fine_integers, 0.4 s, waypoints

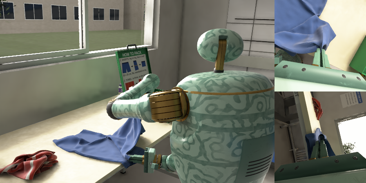R 385 200 21, 65 76 0, 1 0 100, 3. L 552 52 174, 33 9 -94, 68 -71 17, 4. Base. Camera -643 761 684, 84 -48 -27, -49 -87 3
38463,19971,2064,6775,18180,18160,311,55155,5248,17370,28139,11737,5383,392,0,0,0

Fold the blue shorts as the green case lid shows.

38463,19973,2050,6772,18184,18145,0,55160,9600,20246,27762,11481,5692,0,3,0,-3
